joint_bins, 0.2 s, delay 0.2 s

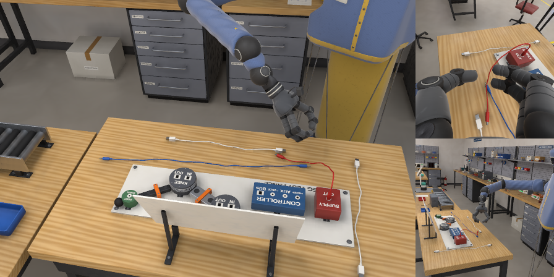R joints 84 32 -91 105 -40 13 158, 715 164 149, -8 77 -63, 99 14 4, 26, tips 0 -25 159, 15 24 160, -15 23 160. Torso joints 715. Base. Camera 1641 559 1028, -53 -51 -68, -66 75 -5

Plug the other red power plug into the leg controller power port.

142 107 112 114 101 126 132 43 128 128 128 128 128 128 128 128 128 132 128 128 128
